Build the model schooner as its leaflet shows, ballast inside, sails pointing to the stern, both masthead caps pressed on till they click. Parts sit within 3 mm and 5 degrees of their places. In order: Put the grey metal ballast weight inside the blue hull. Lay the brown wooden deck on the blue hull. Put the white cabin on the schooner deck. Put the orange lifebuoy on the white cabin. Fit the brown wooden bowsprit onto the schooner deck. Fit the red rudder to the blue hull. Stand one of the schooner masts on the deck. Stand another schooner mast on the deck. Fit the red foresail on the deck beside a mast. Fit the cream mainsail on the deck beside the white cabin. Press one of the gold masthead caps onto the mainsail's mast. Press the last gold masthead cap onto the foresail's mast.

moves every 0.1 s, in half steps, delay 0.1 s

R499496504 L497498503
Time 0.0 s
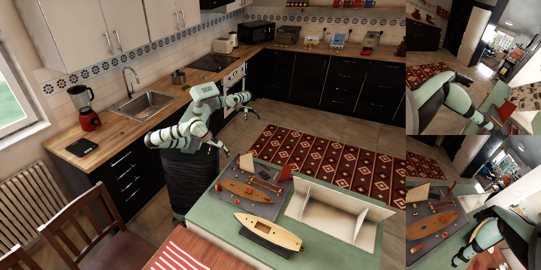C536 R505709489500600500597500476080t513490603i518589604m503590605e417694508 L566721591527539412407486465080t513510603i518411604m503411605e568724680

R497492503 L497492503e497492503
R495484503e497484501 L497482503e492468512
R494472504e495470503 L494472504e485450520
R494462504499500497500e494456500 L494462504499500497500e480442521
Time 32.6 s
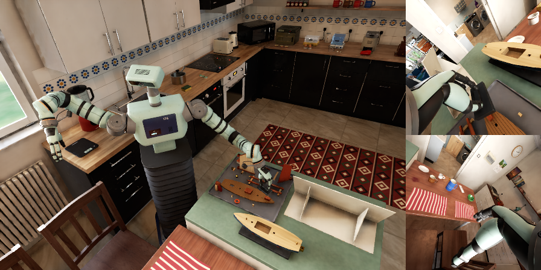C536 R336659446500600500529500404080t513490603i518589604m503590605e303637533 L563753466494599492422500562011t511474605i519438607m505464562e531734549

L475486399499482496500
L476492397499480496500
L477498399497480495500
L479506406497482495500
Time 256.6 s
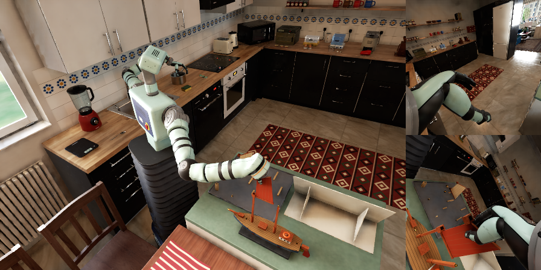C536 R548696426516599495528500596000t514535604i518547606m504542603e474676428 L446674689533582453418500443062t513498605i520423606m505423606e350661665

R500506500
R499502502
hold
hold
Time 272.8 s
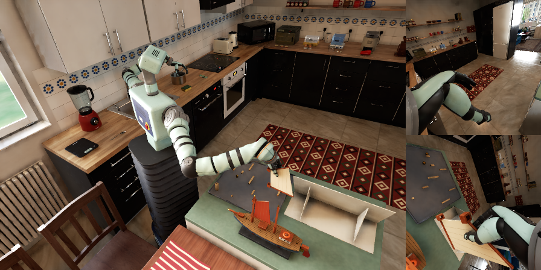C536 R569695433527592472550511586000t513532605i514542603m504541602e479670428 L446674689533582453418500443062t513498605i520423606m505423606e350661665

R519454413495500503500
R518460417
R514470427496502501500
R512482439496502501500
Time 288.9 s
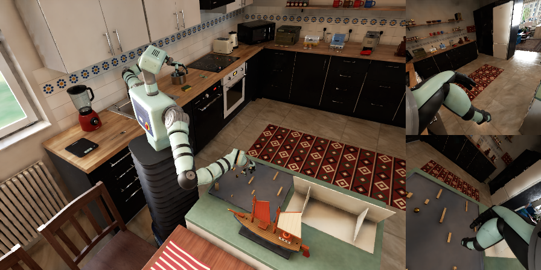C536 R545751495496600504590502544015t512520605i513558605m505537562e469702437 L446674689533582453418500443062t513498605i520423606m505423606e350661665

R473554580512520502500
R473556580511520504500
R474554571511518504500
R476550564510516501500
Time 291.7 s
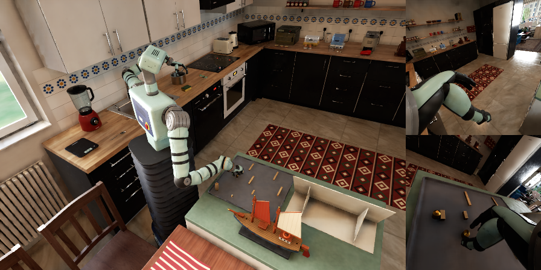C536 R534787527495598520598500521015t512520605i513558605m505537562e458730466 L446674689533582453418500443062t513498605i520423606m505423606e350661665

R499508502
hold
R501500498
hold
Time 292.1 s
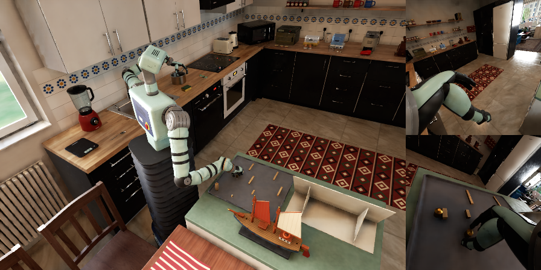C536 R534789528496598520598500521015t512520605i513558605m505537562e458730467 L446674689533582453418500443062t513498605i520423606m505423606e350661665

hold
Rt500505500i500498500
Rt500507500i500496500
Ri500496500
Rt500506499i500495500
Rt500506499i500495500
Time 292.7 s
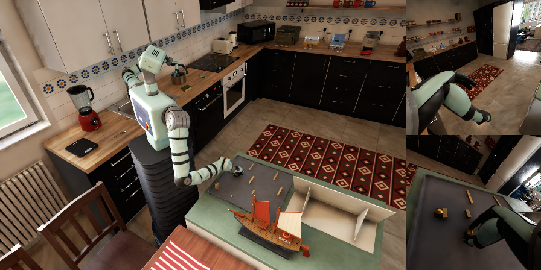C536 R534789528496598520598500521007t513526605i513555605m505536562e458730467 L446674689533582453418500443062t513498605i520423606m505423606e350661665

Rt500505500i500495500
Rt500502499i500497499
Rt501506498i501493498m500500498
Rt501511496i502489496m500500497
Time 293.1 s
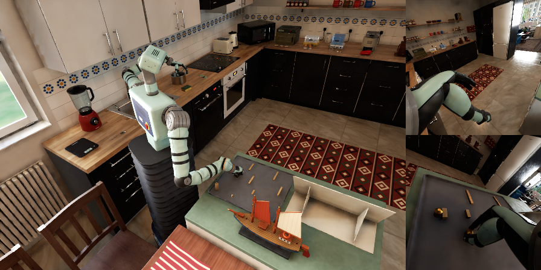C536 R534789528496598520598500521004t512528605i513552606m505536562e458730467 L446674689533582453418500443062t513498605i520423606m505423606e350661665

Rt501512496i502489496
Rt501512496i502488496m500500497
hold
Rm500500497
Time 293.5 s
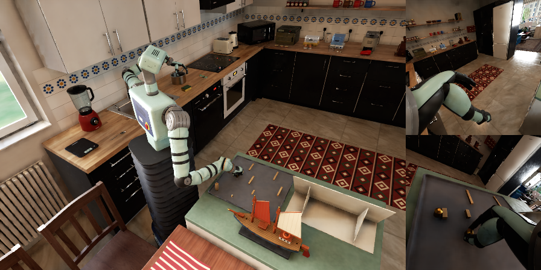C536 R534789528496598520598500521002t512529604i513551605m505537558e458730467 L446674689533582453418500443062t513498605i520423606m505423606e350661665

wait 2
R501492498t502512496m500500498
R501484498
R501474498
R502464494500502500500m500500498
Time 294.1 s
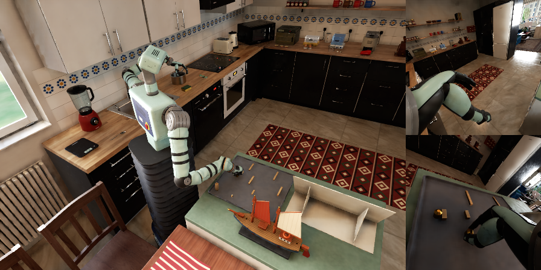C536 R534787527496598520598500521002t513529604i513551605m505537555e457730467 L446674689533582453418500443062t513498605i520423606m505423606e350661665

R505456480500504500500
R510452465500506500500
R515450448500510500500
R519446432500514500500
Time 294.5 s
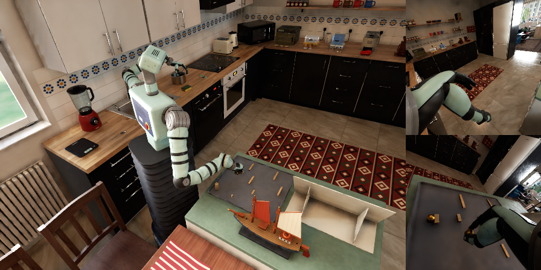C536 R536777522497598520599500517002t513529604i513551605m505537553e457727462 L446674689533582453418500443062t513498605i520423606m505423606e350661665

R520444422500516500500
R525444415500516500500
R526444412500516500500
R526444412499518502500
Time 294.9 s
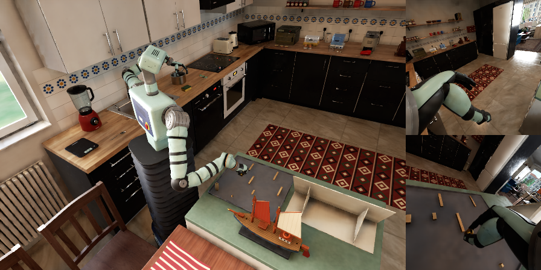C536 R540765505499598521600500505002t513529604i513551605m505537553e456720452 L446674689533582453418500443062t513498605i520423606m505423606e350661665

R525444413500518500500
R525444413500518500500
R524446411500518500500
R524446411500516500500
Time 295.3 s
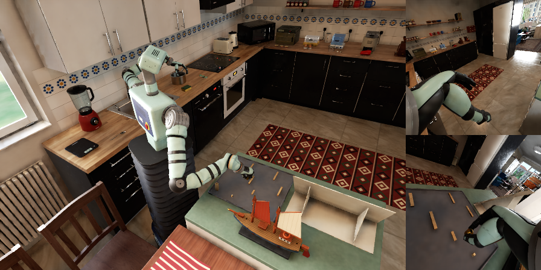C536 R546753485501598521600500492002t513529604i513551605m505537553e456711443 L446674689533582453418500443062t513498605i520423606m505423606e350661665

R525444413498516499500
R525444413498518499500
R526444412500518500500
R525442413500518500500
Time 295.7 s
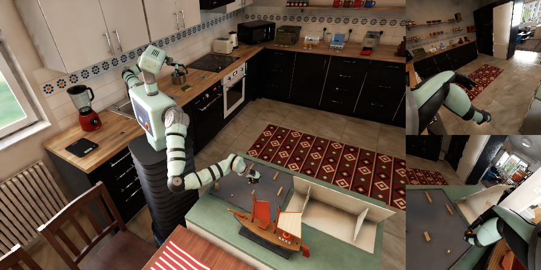C536 R551741466504598521598500479002t513529604i513551605m505537553e457701435 L446674689533582453418500443062t513498605i520423606m505423606e350661665

R525440413498518499500
R523438413498518499500
R523436413500518500500
R525434413500518500500
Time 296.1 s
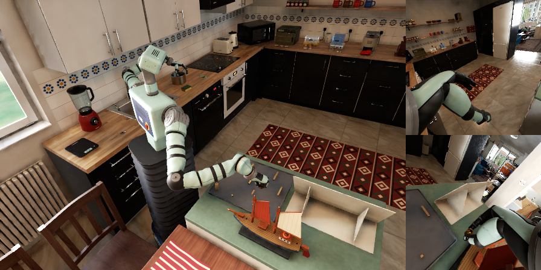C536 R556729449507598520595500468002t513529604i513551605m505537553e459694432 L446674689533582453418500443062t513498605i520423606m505423606e350661665

R525438413497518501500
R525440413498518499500
R524450417498516499500
R521460425498514499500
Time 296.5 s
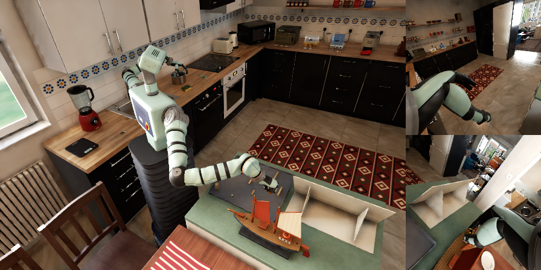C536 R561716429509598520589501455002t513529604i513551605m505537553e464684428 L446674689533582453418500443062t513498605i520423606m505423606e350661665

R519472432498514499500e527488501
R516486442498514499500
R510510463
R506528483498504499500
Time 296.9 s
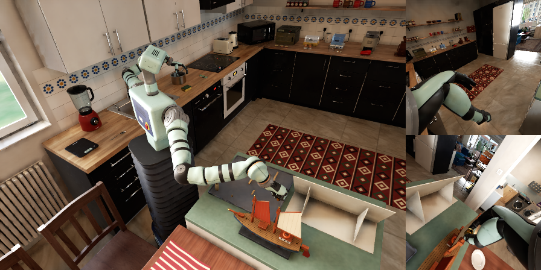C536 R566710414511598519584501446002t513529604i513551605m505537553e469681428 L446674689533582453418500443062t513498605i520423606m505423606e350661665

R502528494
R500518500
R499508502
hold
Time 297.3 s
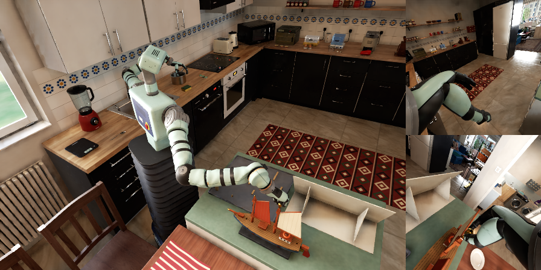C536 R566715412511598518583501445002t513529604i513551605m505537553e470683429 L446674689533582453418500443062t513498605i520423606m505423606e350661665

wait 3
R499496502
R499496504
hold
hold
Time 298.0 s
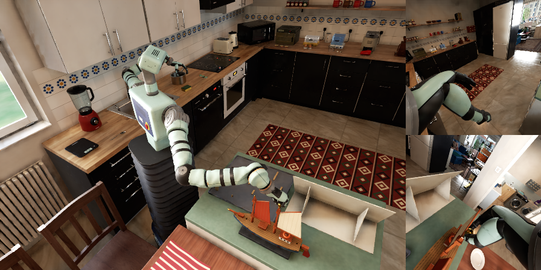C536 R566715412512598518583500445002t513529604i513551605m505537553e470684429 L446674689533582453418500443062t513498605i520423606m505423606e350661665

hold
R501498503
R501500503
R501502503
R499502502
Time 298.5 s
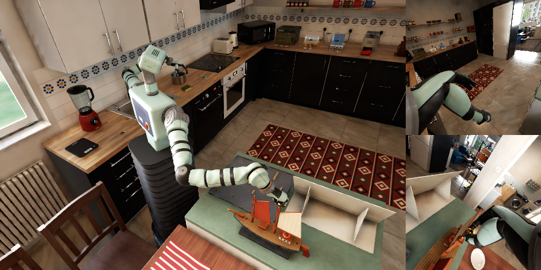C536 R566716412511598518583500445002t513529604i513551605m505537553e470684429 L446674689533582453418500443062t513498605i520423606m505423606e350661665

R500500500
hold
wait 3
R499498502
R500500500
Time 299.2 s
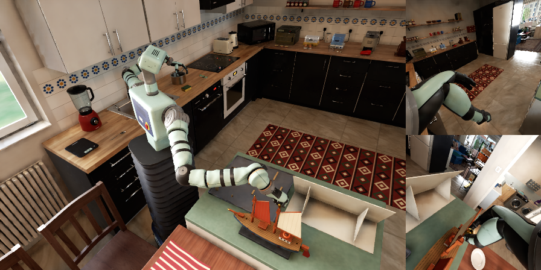C536 R566716412512598518583500445002t513529604i513551605m505537553e470684429 L446674689533582453418500443062t513498605i520423606m505423606e350661665

R500504500
R499504502
R499504502
hold
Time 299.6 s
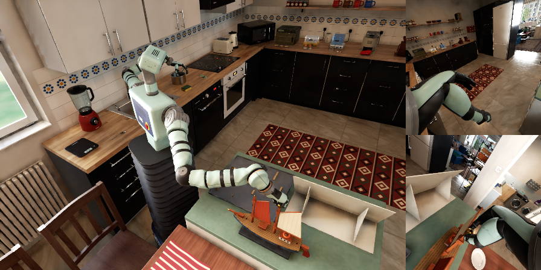C536 R566718412512598518583500445002t513529604i513551605m505537553e470685429 L446674689533582453418500443062t513498605i520423606m505423606e350661665

hold
hold
R500500500
R500502500
hold
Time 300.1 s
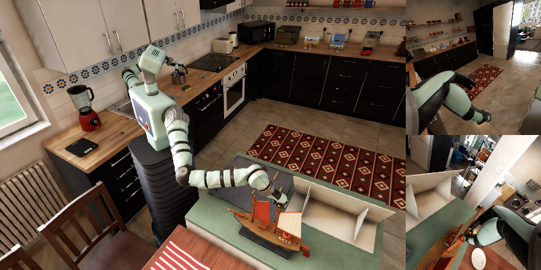C536 R566719412511598518583500445002t513529604i513551605m505537553e470685430 L446674689533582453418500443062t513498605i520423606m505423606e350661665

hold
hold
hold
hold
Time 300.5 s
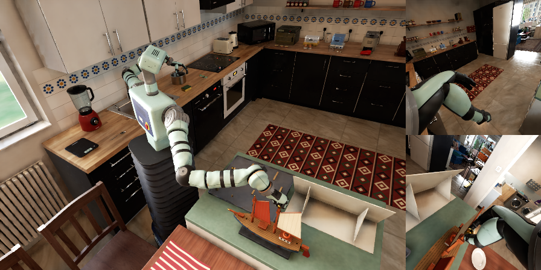C536 R566719412511598518583500445002t513529604i513551605m505537553e470685430 L446674689533582453418500443062t513498605i520423606m505423606e350661665

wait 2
R501500503
R503504505
R503506505
R503504505
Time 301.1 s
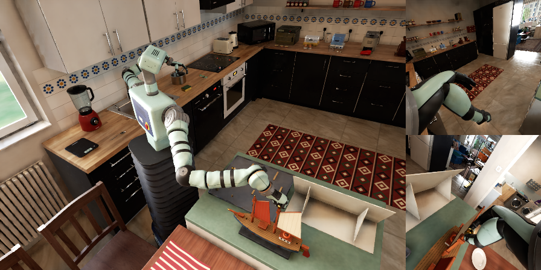C536 R567720413511598518583500445002t513529604i513551605m505537553e470686430 L446674689533582453418500443062t513498605i520423606m505423606e350661665

R501504503
hold
R502502501
hold
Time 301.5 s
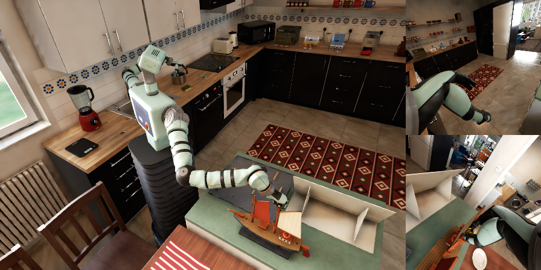C536 R567720413512598518583500445002t513530604i513551605m505537553e470686430 L446674689533582453418500443062t513498605i520423606m505423606e350661665

Rt502510497i502489496m500501499
Rt501505499i501495499
Rt499500500i500501500m500499500
Rt500499500m500499501
Rt500499500i500502500
Rt500498500i500502500
Rt500497500i500503500
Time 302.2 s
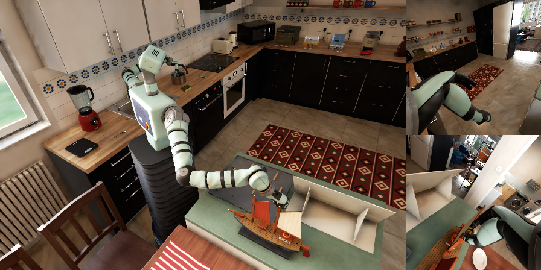C536 R567721413512598518583500445005t513527604i513553605m505537553e470686430 L446674689533582453418500443062t513498605i520423606m505423606e350661665

Rt500494500i500505500m500500504
Rt500494500i499504500m500500505
Rm500500505
Rm500500505
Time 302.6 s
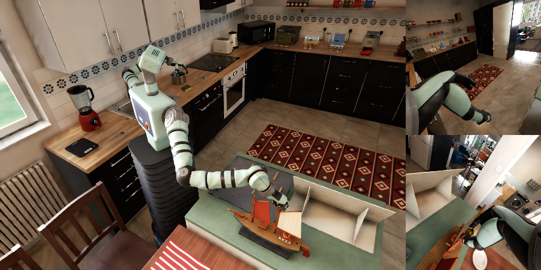C536 R567721413511598518583500445013t513522604i513558605m505536557e470686430 L446674689533582453418500443062t513498605i520423606m505423606e350661665

Rm500500502
Rm500500502
Rm500500502
hold
R499494502
R499488502
